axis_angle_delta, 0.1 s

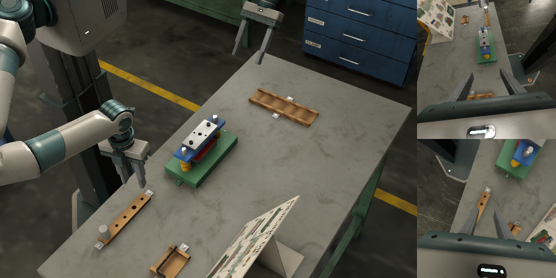R 408 -268 146, 0 0 -100, 97 23 0, 44. L 464 281 239, -2 -64 -77, -100 4 0, 79. Base. Camera 1090 -808 1214, -40 54 -74, 84 55 -6

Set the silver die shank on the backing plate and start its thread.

right position: -0.8 -4.4 -0.8; rotation: 0.00 0.00 1.00 29.0
left position: 0.0 0.0 0.0
base: 0.0 0.0 0.0
